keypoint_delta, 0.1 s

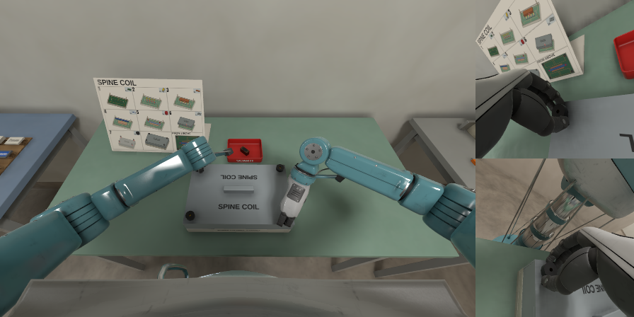R 150 565 205, 1 100 0, -56 1 -83, 20, tips 14 28 124, 24 64 125, 7 63 125. L -144 566 384, -1 100 -1, 56 0 -83, 19, tips 16 -28 124, 24 -62 125, 6 -63 125. Base. Head 0 53. Camera 667, 0 80 60, 100 0 0

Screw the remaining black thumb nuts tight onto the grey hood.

R501500499498500479498500521t503512497i499494499m499495499 L499500499482499508521499493t499489497i499505499m500506498 B500500500
